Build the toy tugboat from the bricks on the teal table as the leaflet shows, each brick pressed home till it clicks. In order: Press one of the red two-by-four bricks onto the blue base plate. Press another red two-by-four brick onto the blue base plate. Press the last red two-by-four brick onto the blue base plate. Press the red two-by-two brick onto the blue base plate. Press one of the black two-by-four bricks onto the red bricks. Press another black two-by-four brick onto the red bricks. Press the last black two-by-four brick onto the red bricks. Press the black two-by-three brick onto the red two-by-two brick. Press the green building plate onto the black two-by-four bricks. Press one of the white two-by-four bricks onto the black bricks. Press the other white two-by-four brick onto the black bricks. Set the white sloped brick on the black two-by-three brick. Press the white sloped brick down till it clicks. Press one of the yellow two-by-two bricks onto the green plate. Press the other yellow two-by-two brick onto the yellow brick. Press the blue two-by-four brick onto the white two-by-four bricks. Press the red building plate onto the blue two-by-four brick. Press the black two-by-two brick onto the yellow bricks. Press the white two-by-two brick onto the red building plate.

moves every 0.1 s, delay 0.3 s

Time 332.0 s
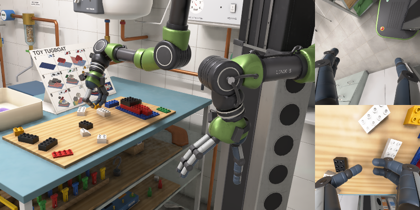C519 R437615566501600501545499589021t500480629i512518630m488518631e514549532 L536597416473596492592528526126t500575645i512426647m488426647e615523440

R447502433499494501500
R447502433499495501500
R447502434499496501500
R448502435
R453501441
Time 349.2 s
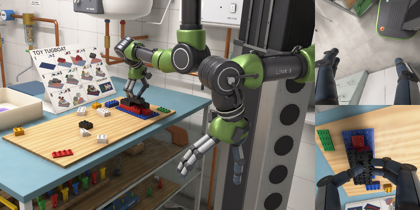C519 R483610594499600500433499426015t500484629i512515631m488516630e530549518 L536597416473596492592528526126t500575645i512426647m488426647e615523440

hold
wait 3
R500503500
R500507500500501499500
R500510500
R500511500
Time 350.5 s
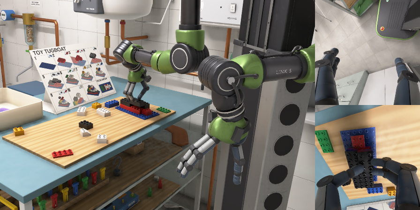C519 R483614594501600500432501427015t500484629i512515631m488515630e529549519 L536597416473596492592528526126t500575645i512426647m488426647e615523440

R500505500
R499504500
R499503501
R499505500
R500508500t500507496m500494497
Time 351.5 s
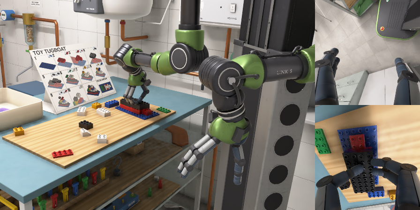C519 R483618595501600501432501427015t500484628i512516630m488516630e528549520 L536597416473596492592528526126t500575645i512426647m488426647e615523440

hold
hold
R500508499t500507498i500494499m500494499
R500503499t500502500i500498500m500498500
R500500500t500499500i500501500m500501500
R500499500
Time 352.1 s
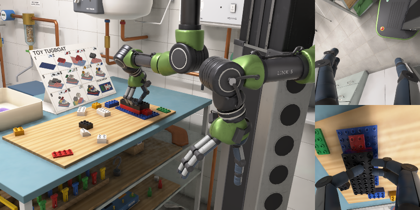C519 R483619595501600501432501427015t500484627i512516629m488516629e528549520 L536598416473596492592528526126t500575645i512426647m488426647e615523440

R500498500
R500496499
R499492498
R496489495t500499501i500501501m500501501
R486488486500499500500t500498502i500502501
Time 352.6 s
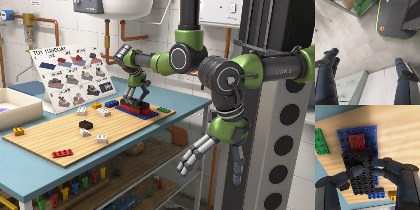C519 R483618595501600500432501427017t500483627i512517629m488517629e528549520 L536597416473596492592528526126t500575645i512426647m488426647e615523440

R474490475500497500500m500502501
R459494461500496500500
R448499449500495500500t500499501
R440503441500494501500
R437505437499494501500
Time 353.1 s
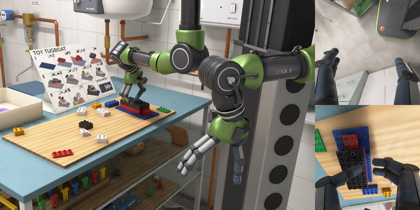C519 R475614588501600500434501425020t500481629i512518630m488518630e529549521 L536597416473596492592528526126t500575645i512426647m488426647e615523440

R436506436499495501500
R437506437
R442505442499498501500
R449504449
R462503461
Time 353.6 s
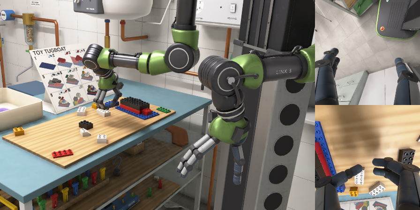C519 R450616565501600501439501421021t500481629i512518630m488519630e521550527 L536597416473596492592528526126t500575645i512426647m488426647e615523440

R474502473
R486501485
hold
hold
hold
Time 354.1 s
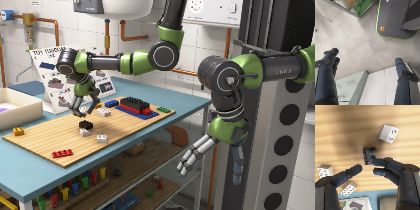C519 R434617551500600501440501420021t500481629i512518630m488519630e508549528 L536597416473596492592528526126t500575645i512426647m488426647e615523440

hold
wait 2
R501505500
R501511500
R500516500
R500516500
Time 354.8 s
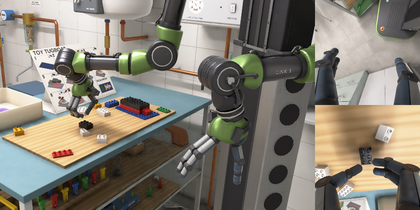C519 R433618550500600500440500420021t500481629i512518630m488519630e508549528 L536597416473596492592528526126t500575645i512426647m488426647e615523440

R500514500
R501510500t500504500i500496500m500496500
R501507500t500505500m500495500
Rt500505500i500495500m500495500
Rt500505500i500495500m500495500
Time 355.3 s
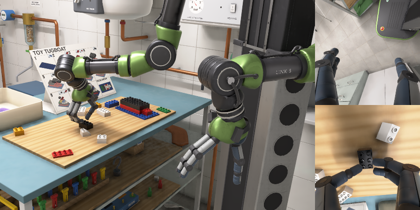C519 R433624550500600500440500420020t500481629i512518630m488518630e506549528 L536597416473596492592528526126t500575645i512426647m488426647e615523440

Rt500502499i500499499m500498499
Rt500506496i500496497m500496497
Rt500509494i500494496m500493496
Rt500510494i500493496m500492496
hold
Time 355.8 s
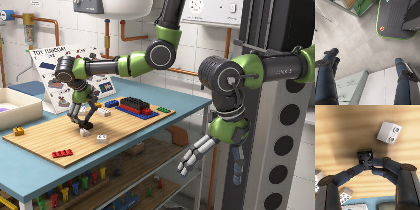C519 R433624550500600500440500420015t500484630i512516631m488516631e506549529 L536597416473596492592528526126t500575645i512426647m488426647e615523440

R501498499
R501492500
R505483503500499500500
R512474508500498500500
R526472517t500508495i500494497m500493496
R543475529500497500500t500507496i500495498m500494497
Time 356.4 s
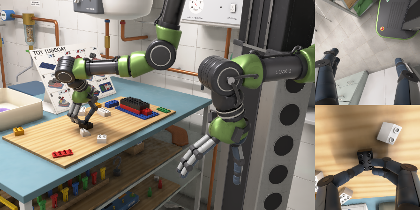C519 R433623550500600500440500420014t500484629i512515630m488516631e507549528 L536597416473596492592528526126t500575645i512426647m488426647e615523440

R558482540t500508496i500494498
R568486546t500509495i500494497m500493496
R572488549500501500500i500493497m500492496
R573489549500503500500
R573489550501505500500
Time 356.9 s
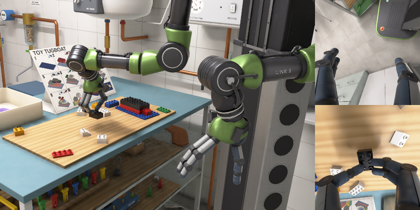C519 R451613562500600499442499418014t500484629i512515630m488516631e524550527 L536597416473596492592528526126t500575645i512426647m488426647e615523440

R573490549501507499500
R569493546501507499500
R562496541501507499500
R548500533502506499500
R532504522
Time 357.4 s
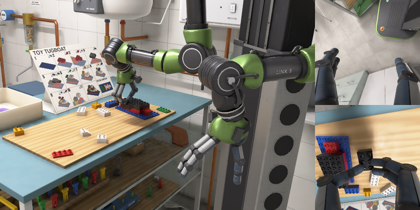C519 R478609579499600499438498422014t500484629i512515630m488516631e537548515 L536597416473596492592528526126t500575645i512426647m488426647e615523440

R518505513
R508504506501501499500
R503502502t500507496i500495497m500494497
hold
hold
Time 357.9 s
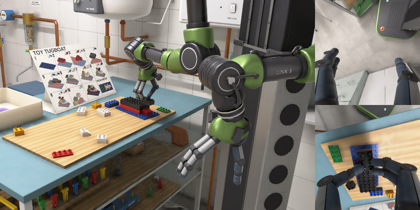C519 R494610589500600500433500426014t500484629i512515630m488516631e536547509 L536597416473596492592528526126t500575645i512426647m488426647e615523440

Rt500507497i500495498
hold
hold
hold
hold
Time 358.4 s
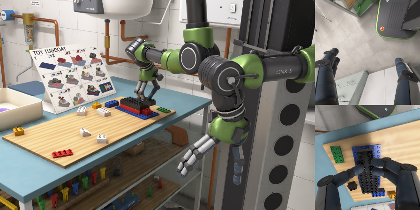C519 R495610589500600500433500426014t500484629i512515630m488516631e536547509 L536597416473596492592528526126t500575645i512426647m488426647e615523440

R500503500500502500500
R499506500500504499500
R499509501
R499510500
R499510501
R499509501
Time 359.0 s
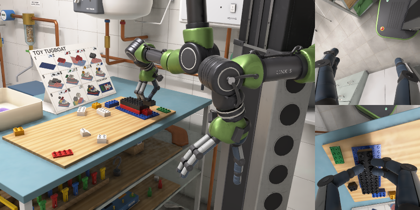C519 R495611589501600500431500428014t500484630i512515630m488516631e535547510 L536597416473596492592528526126t500575645i512426647m488426647e615523440

R499507501
R500507500
R500506499
R500506499
R499504500
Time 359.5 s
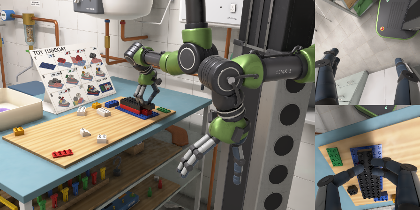C519 R494615590501600500430501428014t500484630i512515630m488516631e535547511 L536597416473596492592528526126t500575645i512426647m488426647e615523440

R499503501
R499505501t500507496
R500509500
R500512499m500493497
R500515499t500509495i500494497m500493497
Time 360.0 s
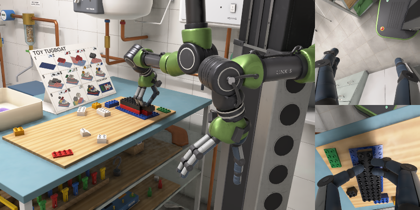C519 R494617590501600500430501428014t500484630i512515630m488516631e534548511 L536597416473596492592528526126t500575645i512426647m488426647e615523440

R500513499i500493497m500492496
R500513500t500510495
Rm500492497
hold
hold
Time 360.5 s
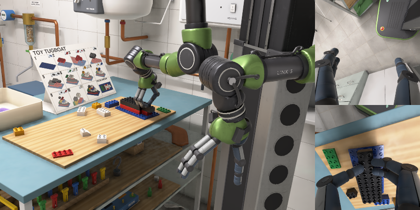C519 R494618590501600501430501428015t500484628i512516629m488516630e534548511 L536597416473596493592528526126t500575645i512426647m488426647e615523440

R500507499t500505498i500496499m500496499
R500503499t500500501i500499500m500499500
R500500499t500499500i500501500m500501500
R500498500
R500497500
R500496500
R500493500t500499500
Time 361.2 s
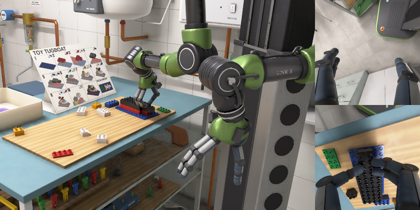C519 R494618590501600500430501428016t500484627i512516629m488517630e534548511 L536597416473596492592528526126t500575645i512426647m488426647e615523440

R503491502t500498502i500501501m500501501
R510489509t500498502
R518490517500501500500t500498502
R528495528i500501501
R535502535500500501500m500501500
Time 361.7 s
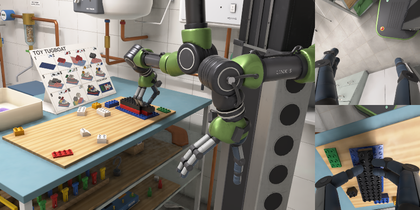C519 R495616590501600500430501428018t500482628i512517629m488518630e534548511 L536597416473596492592528526126t500575645i512426647m488426647e615523440

R537511536t500499500
R534516533
R526516525501499500500
R518513517
R510507510
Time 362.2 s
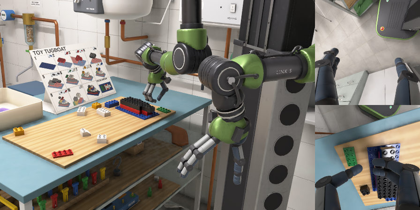C519 R507616602500600499430499429021t500481629i512518630m488519631e528548512 L536597416473596492592528526126t500575645i512426647m488426647e615523440

hold
R501501501
hold
R500500499500499500500
hold
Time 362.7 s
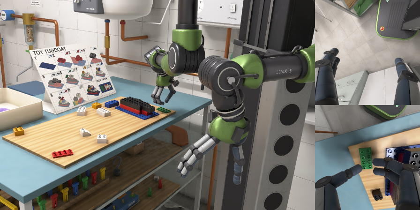C519 R513620607500600500431500428021t500480629i512518630m488519631e526549514 L536597416473596492592528526126t500575645i512426647m488426647e615523440

R500500500
hold
hold
R500506500
R500512500
R500516499
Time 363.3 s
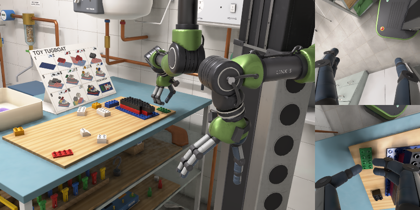C519 R513620607500600500431500427021t500480629i512518630m488519631e526549514 L536597416473596492592528526126t500575645i512426647m488426647e615523440

R500516500
R500514500
R500511500t500504500i500496500m500496500
Rt500505500i500495500m500495500
R500504500i500495500m500495500
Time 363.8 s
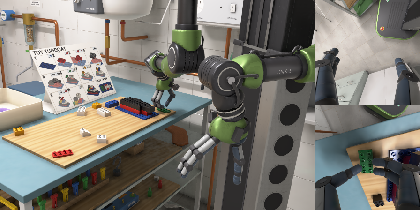C519 R513626607500600500431500427021t500480629i512518630m488519631e525549515 L536597416473596492592528526126t500575645i512426647m488426647e615523440

Rt500505500i500495500m500495500
Rt500502499i500498499m500499499
Rt500505497i500496498m500496498
Rt500509494i500493496m500493496
Rt500510494i500492496m500492496
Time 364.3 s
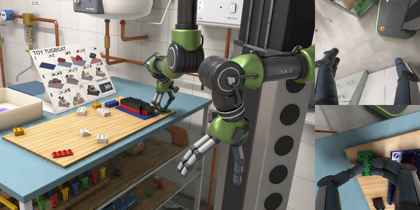C519 R513627607500600500431500427015t500484630i512515631m488515631e525549515 L536597416473596492592528526126t500575645i512426647m488426647e615523440

hold
R499498499
R499493499
R499484499500503500500
R497474500500509500500
R493470500501521500500
R489473500502535501500
R485478500505547503500
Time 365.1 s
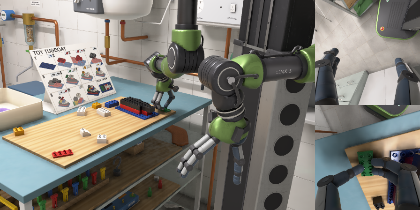C519 R513625607500600500430500429014t500484629i512515631m488516631e525549515 L536597416473596492592528526126t500575645i512426647m488426647e615523440

R483482500509554505500
R483484500513557509500
R483486499516557513500
R484487498517556517500
R484487498516555520500
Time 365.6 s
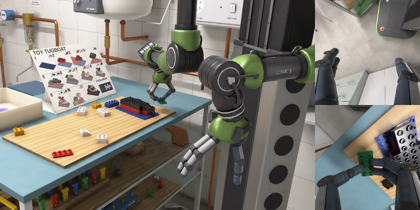C519 R508615608497600508403499475014t500484629i512515631m488516631e524550520 L536597416473596492592528526126t500575645i512426647m488426647e615523440

R484489499511555523500
R483491500506556525500
R483494501501556526500
R482496501496556527500
R482498501493555527500
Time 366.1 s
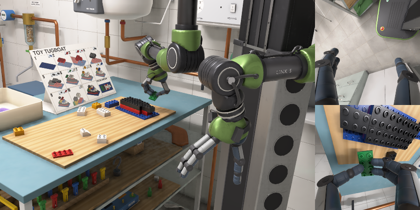C519 R500610608490593535417473548014t500484629i512515631m488516631e525549518 L536597416473596492592528526126t500575645i512426647m488426647e615523440

R482498501490555526500
R482499501488555525500
R482499501485555524500
R482500502482555521500
R482500502479555517500
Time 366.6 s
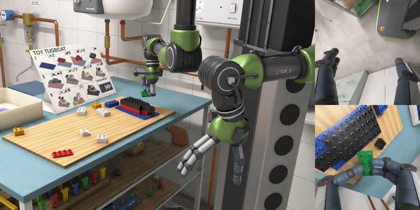C519 R493609609486591540488458590014t500484629i512515631m488516631e523550520 L536597416473596492592528526126t500575645i512426647m488426647e615523440

R482501502476555511500
R482501502474556506500
R481502502475556503500
R481502502477557500500
R481503501482558499500
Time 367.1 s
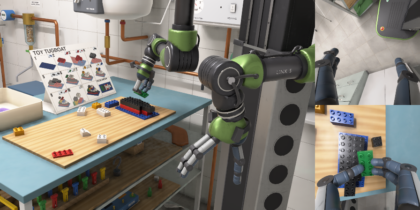C519 R486609610490596526565486575014t500484629i512515631m488516631e522550526 L536597416473596492592528526126t500575645i512426647m488426647e615523440

R481502500487560499500
R481502500493561500500
R481502500497560501500
R483502499499556501500
R485502500501549501500
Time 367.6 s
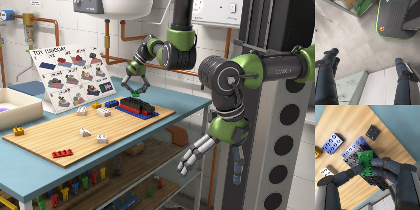C519 R479610611500600502600499505014t500484629i512515631m488516631e521550528 L536597416473596492592528526126t500575645i512426647m488426647e615523440

R488502500501538501500
R491503500502525501500
R495502500501515500500
R498502500501507500500t500506497i500494497m500494497
hold
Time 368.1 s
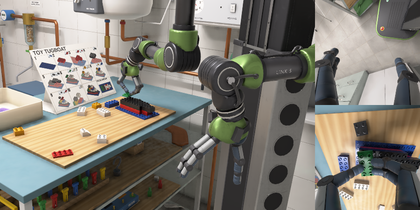C519 R472612611500600499580499440014t500484629i512515631m488516631e523550523 L536597416473596492592528526126t500575645i512426647m488426647e615523440

R500500499
hold
hold
hold
hold
